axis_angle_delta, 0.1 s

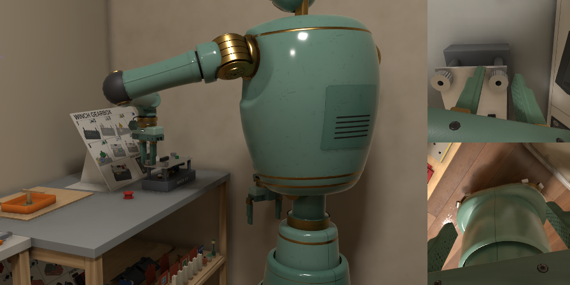R 282 -39 683, 0 0 -100, 0 -100 0, 110. L 447 336 902, 0 0 -100, 92 39 0, 34. Base. Camera -1004 871 1202, 87 -47 -15, -48 -88 0

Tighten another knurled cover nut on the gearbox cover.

right position: 0.0 0.0 0.0
left position: 0.0 0.0 0.0; rotation: 0.00 0.00 1.00 29.5
base: 0.0 0.0 0.0
